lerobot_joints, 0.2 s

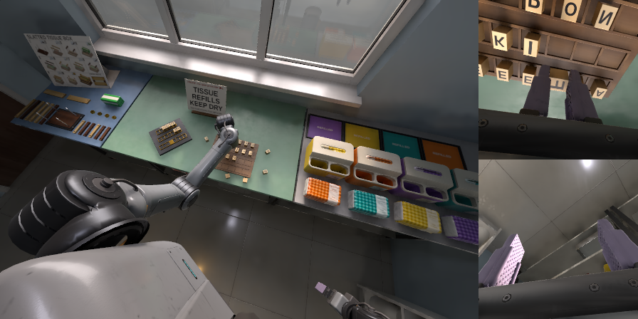R joints 8 71 -40 118 -71 -31 121, 280 -369 887, 0 0 -100, 0 100 0, 94. L joints 13 5 8 85 52 -92 -30, 487 398 875, 12 4 -99, -51 86 -3, 23. Torso joints 542. Base. Head 45 66. Camera 202 42 1652, 29 29 -91, 71 -71 0
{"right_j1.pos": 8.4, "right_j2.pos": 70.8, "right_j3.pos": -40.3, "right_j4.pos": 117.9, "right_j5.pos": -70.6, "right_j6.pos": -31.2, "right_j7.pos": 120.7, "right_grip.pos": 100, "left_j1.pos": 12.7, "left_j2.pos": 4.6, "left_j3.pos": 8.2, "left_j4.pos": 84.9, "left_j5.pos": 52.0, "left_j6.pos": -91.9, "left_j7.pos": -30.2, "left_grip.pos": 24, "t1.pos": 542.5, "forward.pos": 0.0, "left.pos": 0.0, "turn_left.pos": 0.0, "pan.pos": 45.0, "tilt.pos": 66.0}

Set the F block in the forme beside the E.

{"right_j1.pos": 8.4, "right_j2.pos": 70.8, "right_j3.pos": -40.4, "right_j4.pos": 117.9, "right_j5.pos": -70.6, "right_j6.pos": -31.3, "right_j7.pos": 120.8, "right_grip.pos": 100, "left_j1.pos": 10.5, "left_j2.pos": 5.4, "left_j3.pos": 17.5, "left_j4.pos": 87.0, "left_j5.pos": 44.8, "left_j6.pos": -91.2, "left_j7.pos": -39.4, "left_grip.pos": 0, "t1.pos": 542.5, "forward.pos": 0.0, "left.pos": -0.1, "turn_left.pos": 0.0, "pan.pos": 44.9, "tilt.pos": 66.0}
